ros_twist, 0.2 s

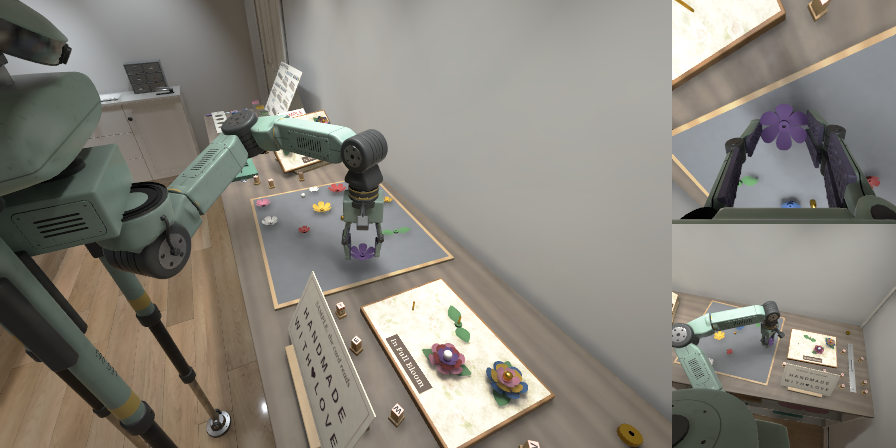R 653 -64 926, 0 0 -100, -89 47 0, 55. Base. Camera 397 -567 1406, 29 76 -58, 92 -38 -4

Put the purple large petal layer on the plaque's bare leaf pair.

twist: {linear: {x: 0.069, y: -0.168, z: 0.050}, angular: {x: 0.00, y: 0.00, z: -0.27}}
gripper: {position: 0.055}
cmd_vel: {linear: {x: 0.000, y: 0.000}, angular: {z: 0.00}}
